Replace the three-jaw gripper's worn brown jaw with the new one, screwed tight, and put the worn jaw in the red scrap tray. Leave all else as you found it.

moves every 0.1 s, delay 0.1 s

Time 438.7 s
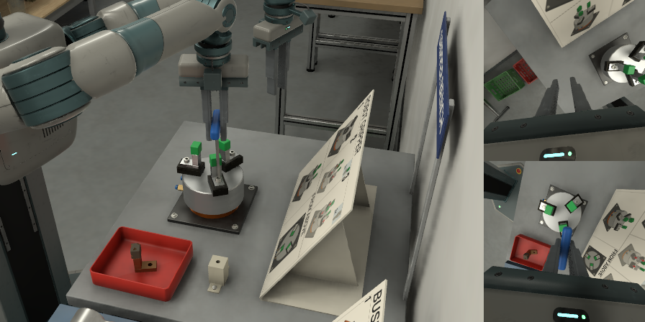C536 R489660498500600500600500507017e432597434 L522663554500600500438500422027e497620632

R499499499499432500500
R499499499499432500500
R499499500500432500500
R499499500500432500500
R499500500500437500500
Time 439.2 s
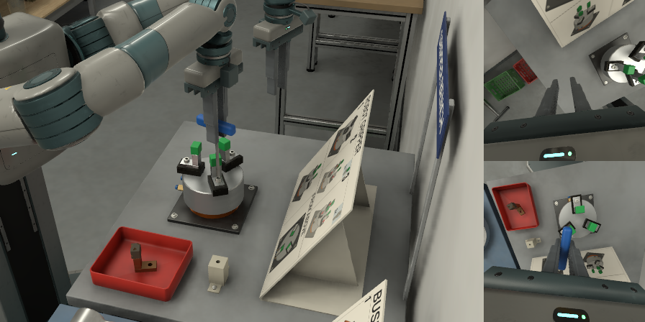C536 R489660498500600500545500589017e435604432 L522663554500600500438500422027e497619632

R499502500500451500500
R498504500499467500500e503508501
R498505500500482500500e502506500
R498504500500493499500e501503500
R498503499500515500500e499498500
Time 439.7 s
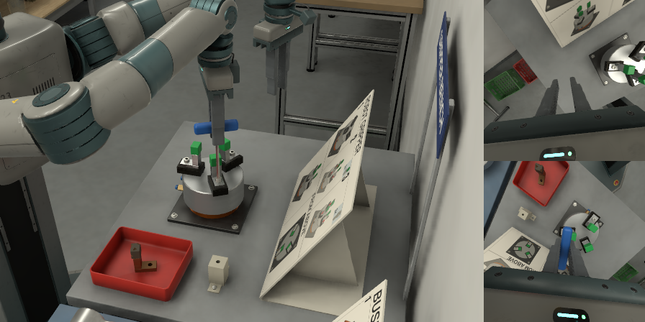C536 R489661498500600500478500598017e437609432 L522663554500600500438500422027e497619632

R498501499500540500500
R498501499500558500500
R498500500500565500500
R498500500500566500500
R498500500500566500500
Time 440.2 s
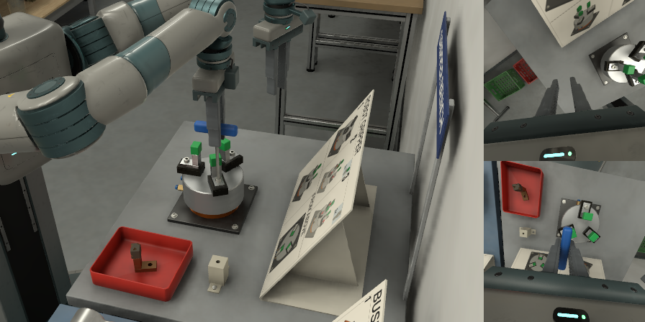C536 R489662498500600500534500594017e435606432 L522663554500600500438500422027e498619632

R498500500500566500500
R498500500500567500500
R498500500500567500500e495482506
R498500500500567500500
R498500500500565500500e496488505
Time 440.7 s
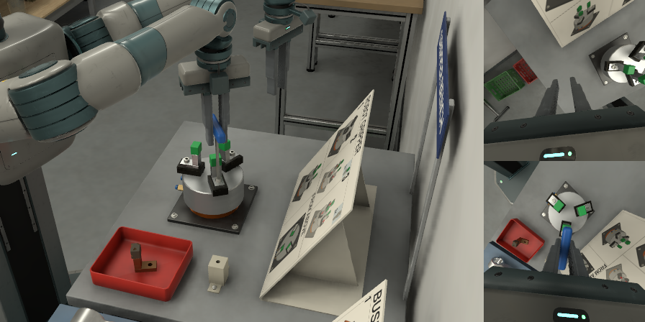C536 R489662498500600500598500520017e433599433 L522663554500600500438500422027e498619631

R498500501500563500500
R499500501500562500500
R499500501500564500500
R499500501500565499500
R499500501500566499500
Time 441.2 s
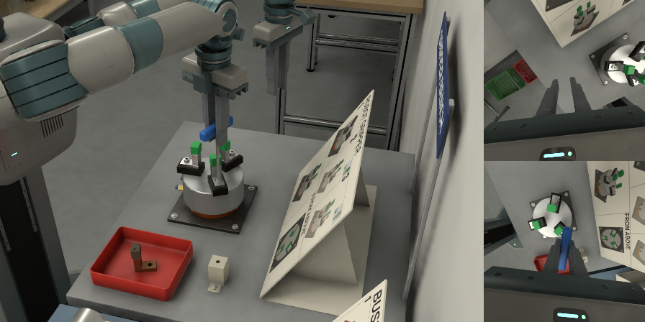C536 R489662498500600500571500430017e431593435 L522663554500600500438500422027e498620631

R499500501500566499500
R499500500500567500500e493479514
R499500500500567500500
R499500500500567500500
R499500500500566499500
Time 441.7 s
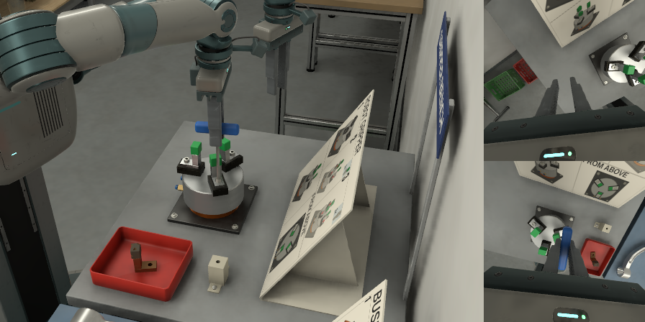C536 R489662498500600500477500403017e427583440 L522663554500600500438500422027e498619631

R499500500500566499500
R499500500500566500500
R499500500500567500500e492480525
R499500500500567500500
R499500500500566500500
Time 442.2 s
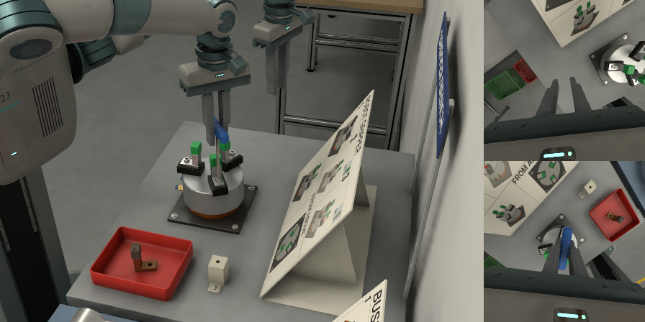C536 R489662498500600500405500468017e423574448 L522663554500600500438500422027e498619631

R499500500500552499500
R499500500500530499500
hold
R499500500500503500500
hold
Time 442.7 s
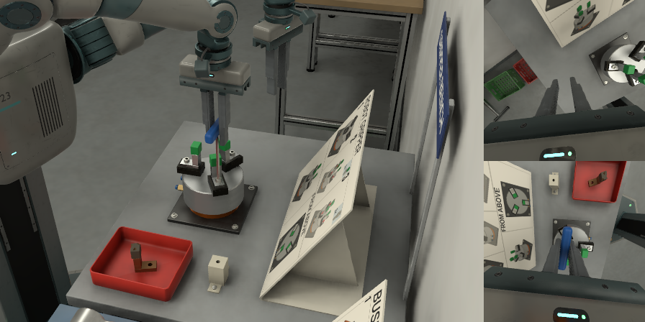C536 R489662498500600499406500535017e419568457 L522663554500600500438500422027e498619631

hold
hold
R499498500501496499500
R499496500501492500500
R499493500501489500500
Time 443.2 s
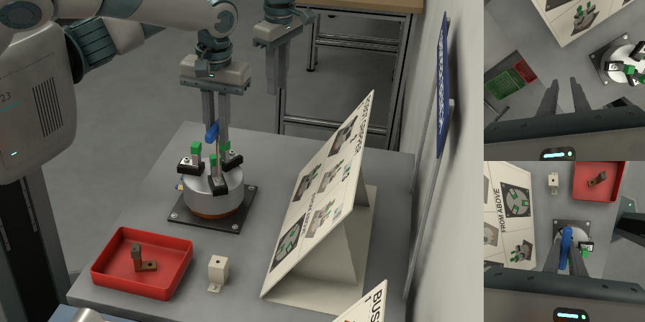C536 R489662498500600499406500534017e419568457 L522663554500600500438500422027e498619631

R499492501500487500500
R498493501500474499500
R497496500500455499500
R497498499500440500500
R498499499500434500500
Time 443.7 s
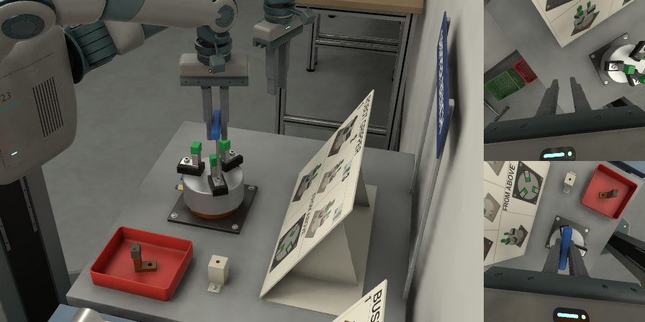C536 R489660499500600499400500493017e420570453 L522663554500600500438500422027e498619631

R498499499500433500500
R498499500500433500500e512523482
R497499500500432500500
R497499500500432500500
R498499499500432500500
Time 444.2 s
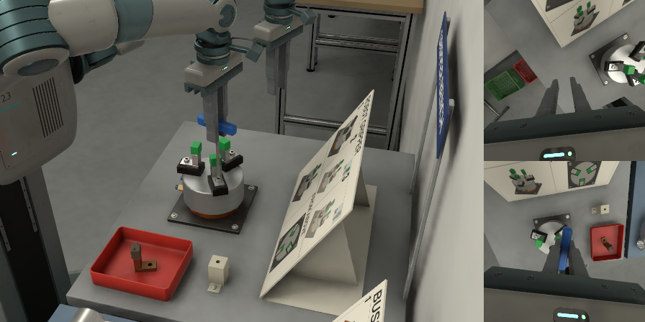C536 R489660498500600500456500410017e425579443 L522663554500600500438500422027e498619632

R498499498500432500500
R498499498500432500500
R498499499500432500500e510522491
R498499499500432500500
R498499499500432500500
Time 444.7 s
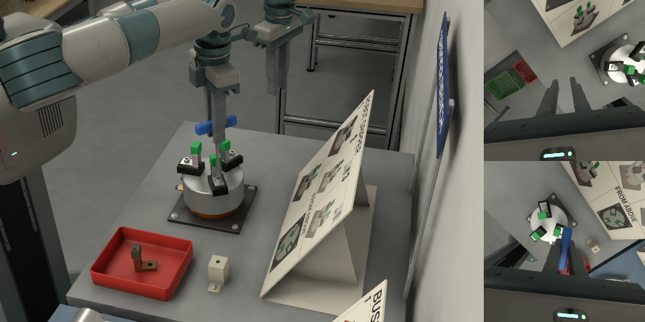C536 R489660498500600500555500417017e429590436 L522663554500600500438500422027e498619632

R498500499500432500500
R499500499500432500500
R499499499500432500500
R499499499499432500500e508518500
R499499499499432500500
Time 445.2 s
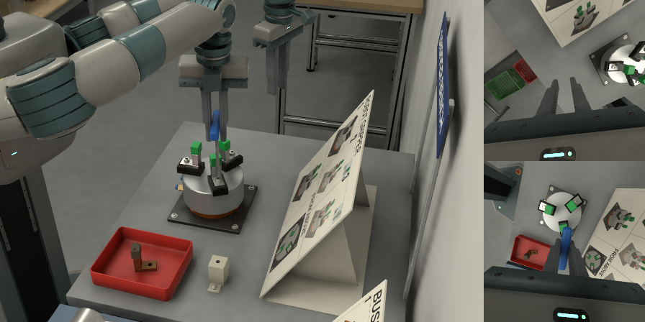C536 R489660498500600500600500506017e433599433 L522663554500600500438500422027e497619632

R499499500499432500500
R499499500500432500500
R499499500500432500500
R499499500500432500500e506514501
R499499500500432500500
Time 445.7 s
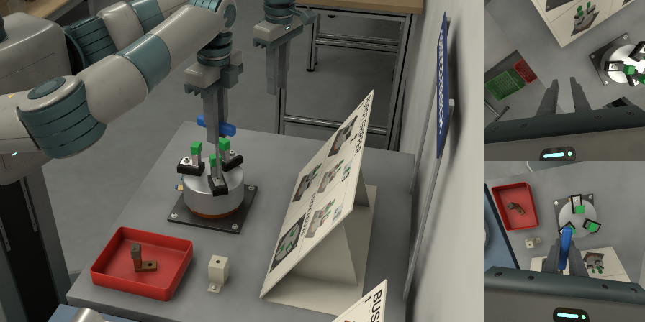C536 R489660498500600500545500589017e436607432 L522663554500600500438500422027e497620632

R499501500499444500500e502504502
R499503500500460500500e500497502
R498505500500475500500
R498504500500487500500
R498504500500503499500
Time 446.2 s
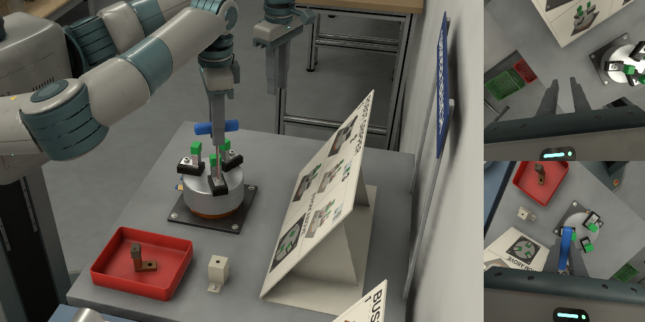C536 R489662498500600500478500597017e436608432 L522663554500600500438500422027e497619632

R499502499500528500500
R498500499500550500500
R498500499500562500500e496486503
R498500499500566500500
R498500499500566500500
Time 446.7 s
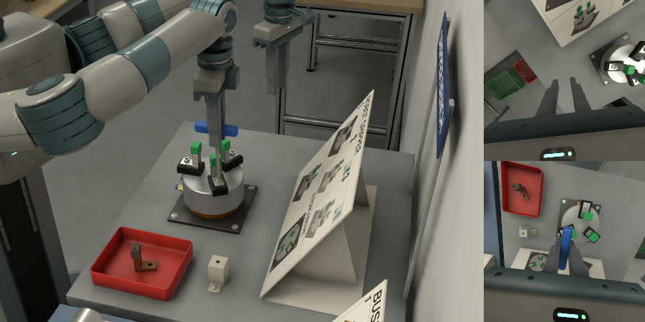C536 R489662498500600500534500594017e435606432 L522663554500600500438500422027e498619632

R498500499500567500500
R498500500500567500500e495483506
R498500500500566500500
R498500500499564500500e497490505
R498500500499562500500
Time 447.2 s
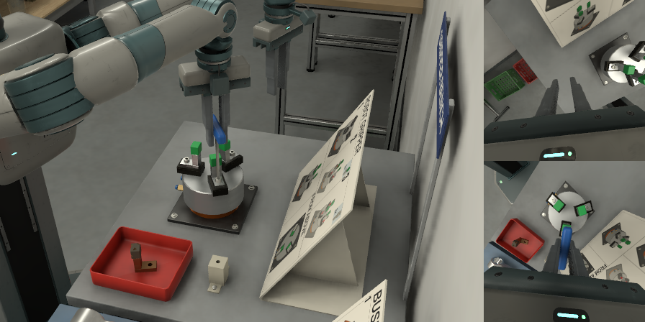C536 R489662498500600500598500521017e432598433 L522663554500600500438500422027e498620631

R498500500500563500500
R498500500500565499500
R498500501500566499500e493480509
R498500501500566499500
R498500501500566500500
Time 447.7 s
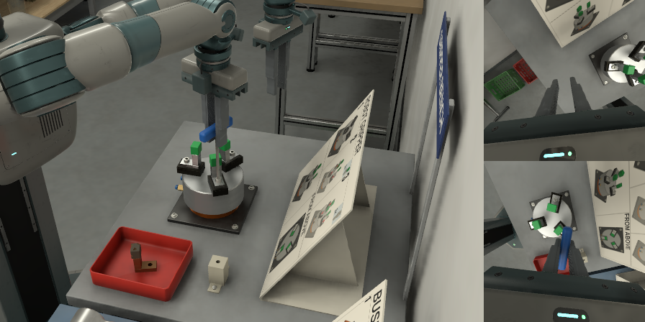C536 R489662498500600500571500430017e430592435 L522663554500600500438500422027e498619631

R499500501500567500500
R499500501500567500500e493479517
R499500501500567500500
R499500501500566500500
R499500501500566500500
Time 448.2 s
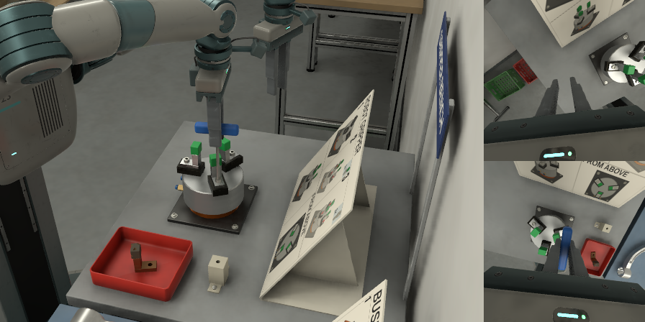C536 R489663498500600500477500403017e426582441 L522663554500600500438500422027e498620631

R499500501500566500500
R499500501500567500500e491479525
R499500501500567500500
R499500501500566500500
R499500500500566500500
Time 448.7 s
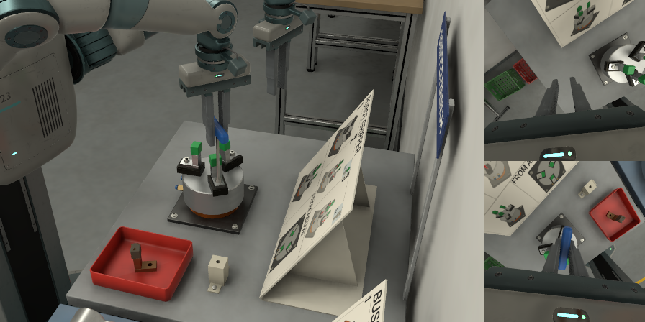C536 R489663498500600500405500469017e421572451 L522663554500600500438500422027e498620631

R499500500500561500500
R499500500500542500500
hold
hold
hold
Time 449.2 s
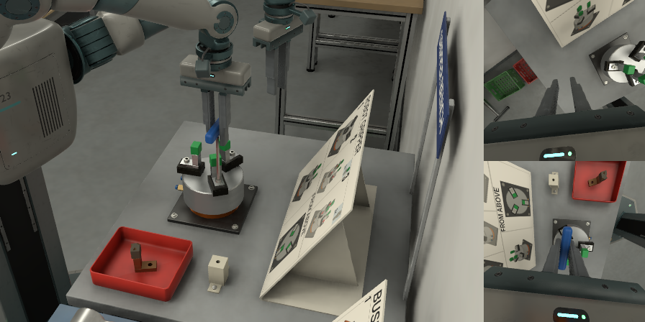C536 R489663498500600499406500535017e418566460 L522663554500600500438500422027e498619631

hold
R498498500501497499500
R498496500500493499500
R498493500500489500500
R499491500500487500500
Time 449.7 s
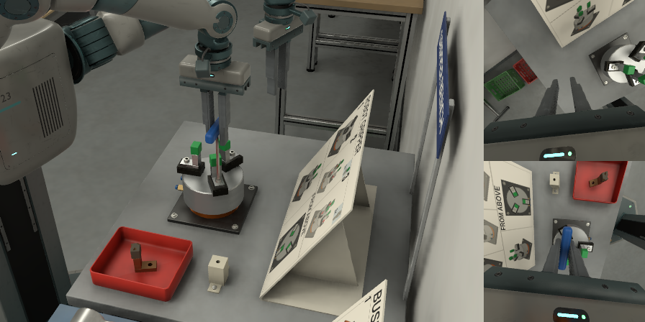C536 R489662498500600499405500531017e418566460 L522663554500600500438500422027e498619631

R498493500501474500500
R498496500501455500500
R498499500500440500500
R498499499500434500500
R497499499500433500500e512522477
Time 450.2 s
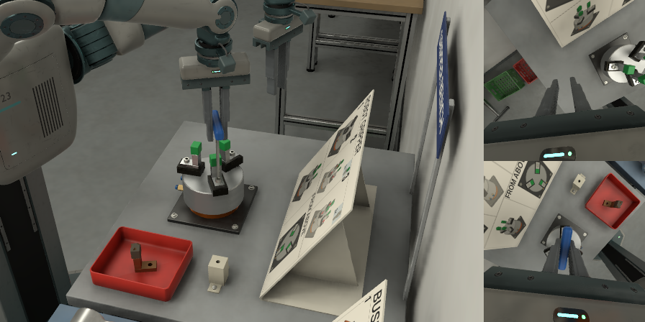C536 R489660498500600500404500473017e420570453 L522663554500600500438500422027e498619631

R497499499500432500500
R497499499500432499500
R498499499500432499500
R498499499500433500500
R498499499500432500500
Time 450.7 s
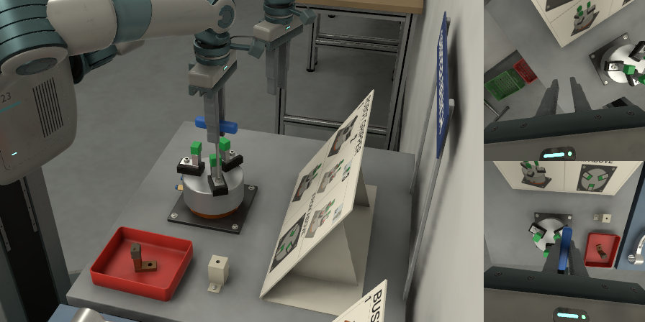C536 R489660498500600500475500403017e424579443 L522663554500600500438500422027e498620632

R498499499500432500500e511524488
R498499499500432500500
R498499499500432500500
R499499499500432500500
R499500498500432500500
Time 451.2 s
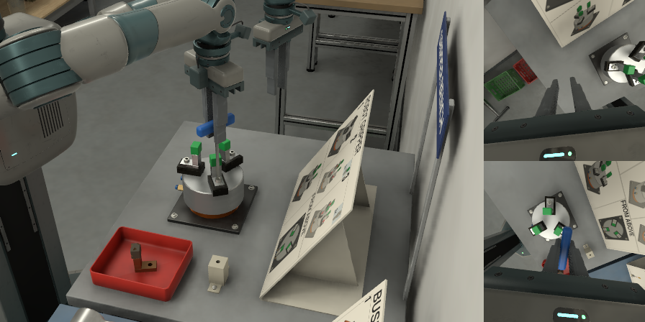C536 R488660498500600500571500430017e429589436 L522663554500600500438500422027e498620632

R499500498500432500500e509520495
R499499499499432500500
R499499499499432500500
R499499500500432500500
R499499499500432500500
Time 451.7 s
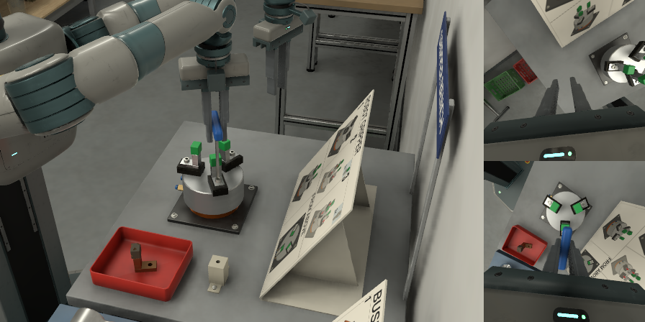C536 R489660497500600500596500527017e432598433 L522663554500600500438500422027e498620632

R499499499500432500500
R499499500500432500500e507515501
R499499501500432500500
R499499501499433500500
R499501500499444500500
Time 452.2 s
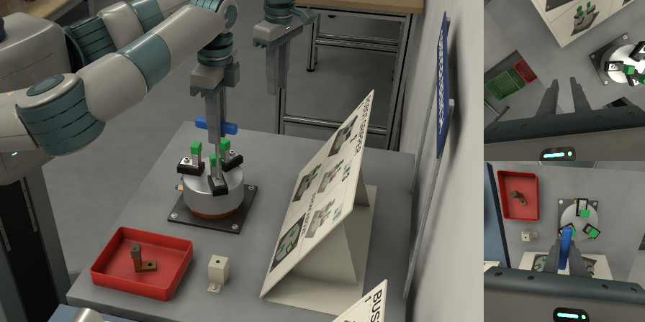C536 R489660497500600500526500597017e435606432 L522663554500600500438500422027e498620632

R499503500500459500500
R499505500500475500500
R498505500500487499500
R498504500500503499500
R498502499500528500500
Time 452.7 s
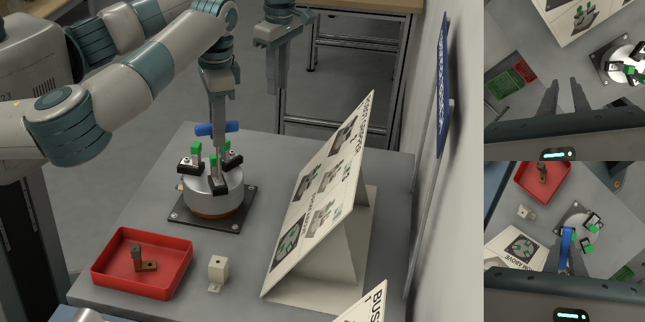C536 R489662498500600500476500597017e437611432 L522663554500600500438500422027e498620632

R498500499500550500500
R498500499500562500500
R498500499500566500500e496486502
R498500499500566500500
R497500499500567500500
